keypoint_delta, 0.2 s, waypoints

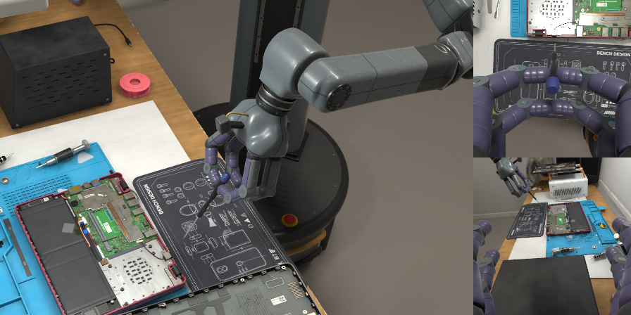R -329 779 1187, 50 29 -81, -86 9 -50, 151, tips 22 -87 176, 22 87 176, -22 87 176, -22 -87 176. L 61 896 829, -33 92 -22, -49 3 87, 4, tips 22 12 156, 22 -11 156, -22 -6 154, -22 7 154. Camera 1039, 6 70 71, 100 -9 0

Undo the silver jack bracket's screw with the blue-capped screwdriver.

R500500501500500499500500499 L430482442538513507534512515t500486491i500522485m500517489r500483488
